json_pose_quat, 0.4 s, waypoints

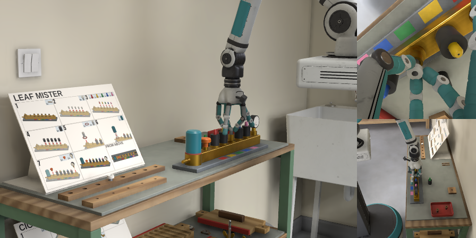R 467 -123 111, 0 0 -100, 98 -19 0, 15, tips 0 -16 146, 94 -30 143, 9 11 146, -10 13 145, -99 -32 140. Camera -163 1670 441, 42 -89 -16, -90 -43 1
{"arm": {"position": [0.467, -0.123, 0.111], "rotation": [0.000, 0.771, 0.637, 0.000], "gripper": 0.015, "thumb": [0.000, -0.016, 0.146], "index": [0.094, -0.030, 0.143], "middle": [0.009, 0.011, 0.146], "ring": [-0.010, 0.013, 0.145], "little": [-0.099, -0.032, 0.140]}}

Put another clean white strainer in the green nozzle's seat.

{"arm": {"position": [0.467, -0.123, 0.101], "gripper": 0.000, "thumb": [0.000, -0.005, 0.140], "middle": [0.005, 0.004, 0.142], "ring": [-0.005, 0.003, 0.140]}}
